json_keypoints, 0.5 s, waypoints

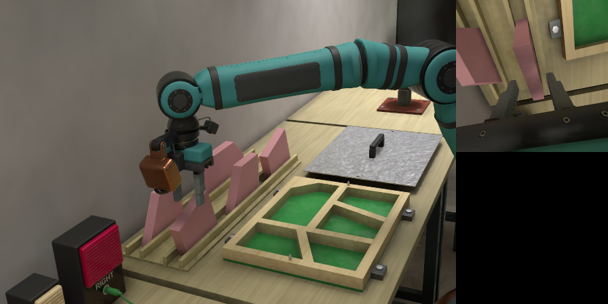R 761 441 124, 0 0 -100, -99 10 0, 45. Base. Camera 220 1420 646, 38 -85 -36, -92 -39 -6
{"arm": {"points": [760.9, 441.2, 243.8, 792.9, 437.6, 123.7, 728.2, 444.2, 123.9]}, "base": [0.0, 0.0, 0.000]}

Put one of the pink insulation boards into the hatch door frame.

{"arm": {"points": [761.6, 441.8, 204.9, 793.1, 438.2, 84.7, 728.4, 444.9, 85.2]}}
